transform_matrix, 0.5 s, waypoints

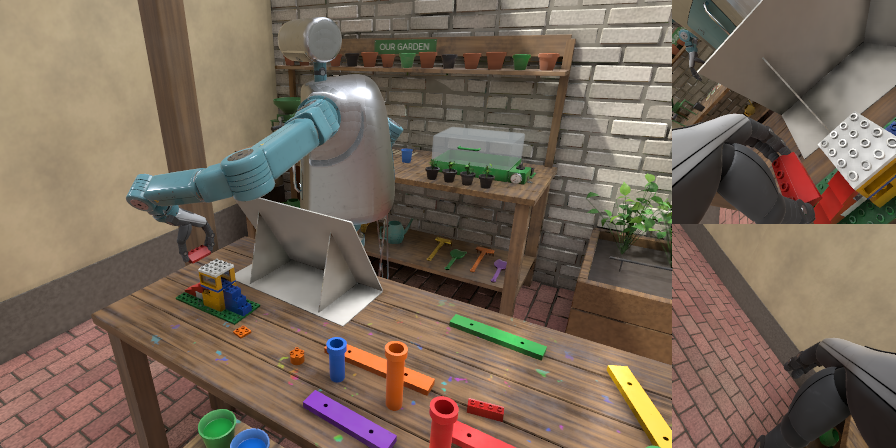R 97 -581 216, 0 0 -100, 97 -26 0, 96, tips 15 -12 123, 21 106 124, 4 106 125. L 393 359 135, 1 0 -100, 51 86 0, 57, tips 16 -10 125, 23 -82 125, 6 -82 125. Base. Camera -29 1377 654, 4 -92 -40, -100 -4 -2
right matrix: 0.259 0.966 0.004 0.097 0.966 -0.259 0.001 -0.581 0.002 0.003 -1.000 0.216; gripper: 0.096; thumb: 0.015 -0.012 0.123; index: 0.021 0.106 0.124; middle: 0.004 0.106 0.125
left matrix: -0.861 0.509 0.007 0.393 0.509 0.861 -0.001 0.359 -0.006 0.003 -1.000 0.135; gripper: 0.057; thumb: 0.016 -0.010 0.125; index: 0.023 -0.082 0.125; middle: 0.006 -0.082 0.125
base: 0.000 0.000 0.000

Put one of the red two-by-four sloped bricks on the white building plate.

left matrix: -0.860 0.511 0.001 0.323 0.511 0.860 -0.002 0.411 -0.002 -0.002 -1.000 0.159; gripper: 0.043; thumb: 0.018 -0.052 0.113; index: 0.022 -0.060 0.121; middle: 0.005 -0.060 0.119
